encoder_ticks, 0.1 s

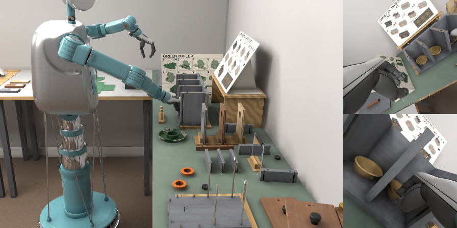R joints 70 8 -108 64 6 -63 110, 620 -57 47, 39 -5 -92, 91 -14 39, 1, tips 16 36 124, 21 51 126, 4 53 125. L joints 69 70 -52 125 62 -82 50, 459 308 302, 0 0 -100, -100 0 0, 22, tips 15 -28 125, 21 -65 126, 4 -65 126. Torso joints 379. Base. Camera 158 -1919 788, 19 91 -36, 98 -19 2
2844,2133,814,2782,2115,1336,3301,1,16,36,124,21,51,126,4,53,125,2830,2846,1453,3470,2751,1114,2618,22,15,-28,125,21,-65,126,4,-65,126,379,0,0,2048

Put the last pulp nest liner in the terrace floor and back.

2841,2131,814,2777,2113,1338,3302,0,17,43,122,21,45,123,4,51,124,2830,2846,1453,3470,2751,1114,2618,22,15,-28,125,21,-65,126,4,-65,126,379,0,0,2048
